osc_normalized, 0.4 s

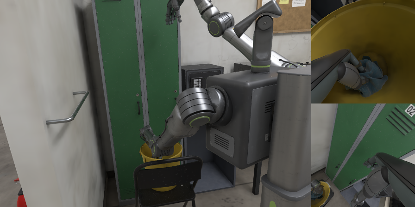R 708 -51 1508, 0 0 -100, 100 0 0, 114, tips 18 -13 147, 25 124 148, 5 125 149, -15 125 145, -33 123 122. L 670 147 590, -23 34 -91, -16 91 38, 3, tips 18 -40 148, 25 -59 149, 6 -62 150, -15 -58 145, -33 -60 130. Camera -438 673 1400, 86 -42 -29, -46 -89 -6

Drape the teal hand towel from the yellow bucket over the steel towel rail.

[0.000, 0.000, 0.000, 0.000, 0.000, 0.000, -1.00, 0.000, 0.000, 0.000, 0.000, 0.000, 0.000, 0.000, 0.000, 0.000, 0.000, 0.000, 0.000, 0.000, 0.000, 0.000, -0.015, 0.000, 0.535, -0.084, -0.104, 0.190, 1.00, 0.000, 0.000, 0.000, 0.002, 0.009, -0.007, -0.002, 0.006, 0.000, 0.000, 0.000, 0.000, 0.000, 0.000, 0.000]
